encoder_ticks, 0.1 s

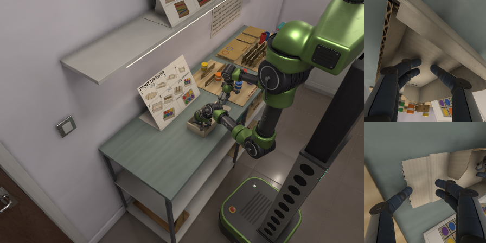R joints -11 13 72 -15 -85 -85, 527 -105 892, -5 42 -90, -12 90 43, 46, tips 0 -35 146, 12 28 146, -12 28 146. L joints -14 -6 89 -23 -46 -110, 499 109 882, 19 -33 -93, 80 60 -5, 19, tips 0 19 146, 12 -16 145, -12 -18 147. Torso joints 806. Base. Camera -200 918 2062, 50 -46 -74, -69 -72 -2
1926,2198,2862,1879,1076,1075,46,0,-35,146,12,28,146,-12,28,146,1890,1979,3060,1783,1522,794,19,0,19,146,12,-16,145,-12,-18,147,806,0,0,2048

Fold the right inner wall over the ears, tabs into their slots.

1911,2200,2875,1875,1054,1086,34,0,-27,146,12,27,146,-12,28,146,1883,1981,3027,1759,1551,831,31,0,19,146,12,-40,152,-12,-18,146,805,0,0,2048
